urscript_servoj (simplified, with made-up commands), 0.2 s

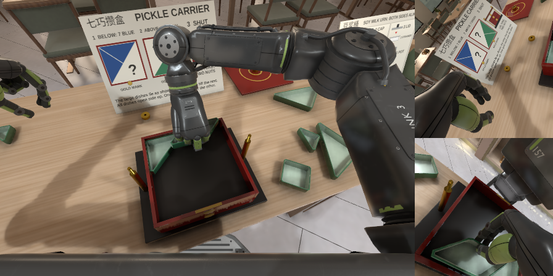R joints 95 5 -92 84 121 -101 -114, 362 26 112, 14 4 -99, -95 -28 -14, 0, tips 15 39 124, 24 53 126, 5 53 125, -10 43 56, -22 42 51. L joints 107 94 -81 122 98 -76 7, 370 370 220, -1 -1 -100, -93 37 0, 18, tips 15 -30 124, 24 -63 125, 7 -64 125, -10 -40 66, -22 -40 59. Torso joints 362. Base. Head 0 55. Camera 94 3 500, 57 0 -82, 0 -100 0
right: servoj([1.6570, 0.0801, -1.6123, 1.4731, 2.1134, -1.7645, -1.9951])
right: rq_move(255)
right: set_thumb([0.015, 0.039, 0.124])
right: set_index([0.024, 0.053, 0.126])
right: set_middle([0.005, 0.053, 0.125])
right: set_ring([-0.010, 0.043, 0.056])
right: set_little([-0.022, 0.042, 0.051])
left: servoj([1.8594, 1.6487, -1.4129, 2.1212, 1.7189, -1.3203, 0.1292])
left: rq_move(207)
left: set_thumb([0.015, -0.030, 0.124])
left: set_index([0.024, -0.063, 0.125])
left: set_middle([0.007, -0.064, 0.125])
left: set_ring([-0.010, -0.040, 0.066])
left: set_little([-0.022, -0.040, 0.059])
set_torso([0.362])
set_base([0.000, 0.000, 0.0000])
set_head([-0.0004, 0.9606])

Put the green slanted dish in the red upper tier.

right: servoj([1.6313, 0.0803, -1.6250, 1.4735, 2.0865, -1.7477, -2.0035])
right: rq_move(254)
right: set_thumb([0.017, 0.054, 0.118])
right: set_index([0.022, 0.044, 0.123])
right: set_middle([0.005, 0.047, 0.122])
right: set_ring([-0.010, 0.044, 0.055])
right: set_little([-0.022, 0.042, 0.052])
left: set_thumb([0.015, -0.030, 0.125])
left: set_ring([-0.010, -0.040, 0.065])
left: set_little([-0.021, -0.039, 0.059])
